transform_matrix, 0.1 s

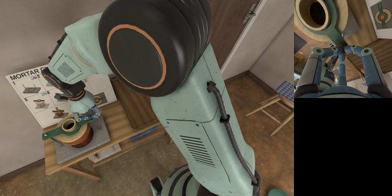R 396 300 172, 0 0 -100, 48 -88 0, 7, tips 0 -12 142, 11 7 142, -10 2 141. Base. Camera 38 182 706, 54 -22 -82, -38 -93 0
matrix: 0.877 0.480 0.002 0.396 0.480 -0.877 0.001 0.300 0.002 0.000 -1.000 0.172; gripper: 0.007; thumb: 0.000 -0.012 0.142; index: 0.011 0.007 0.142; middle: -0.010 0.002 0.141
base: 0.000 0.000 0.000

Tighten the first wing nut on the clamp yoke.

matrix: 1.000 -0.014 -0.005 0.398 -0.014 -1.000 0.005 0.300 -0.005 -0.005 -1.000 0.170; gripper: 0.000; thumb: 0.000 -0.002 0.138; index: -0.004 -0.003 0.133; middle: 0.004 -0.002 0.133
